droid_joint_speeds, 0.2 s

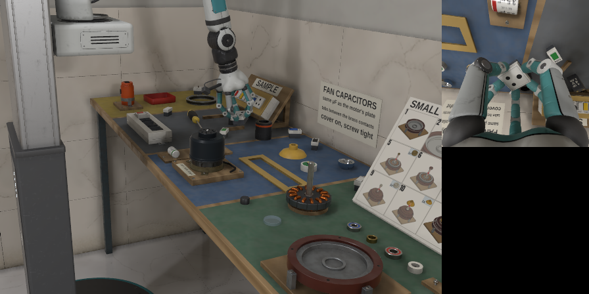R joints 1 46 121 -5 -4 -38, 543 -3 118, 28 0 -96, 71 67 21, 46, tips 0 -31 147, 28 -9 147, 18 26 146, -18 26 146, -28 -9 146. Torso joints 860. Base. Camera -216 -1415 544, 42 85 -32, 90 -43 2

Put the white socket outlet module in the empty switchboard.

[-0.03, -0.09, 0.20, 0.19, -0.29, 0.05, 0.80, 0.000, 0.000, 0.000, 0.000, 0.000, 0.000, 0.006, 0.000, 0.004, 0.000, 0.000, 0.000, 0.000, 0.000, 0.000, 0.000, 0.000, 0.000, 0.00]
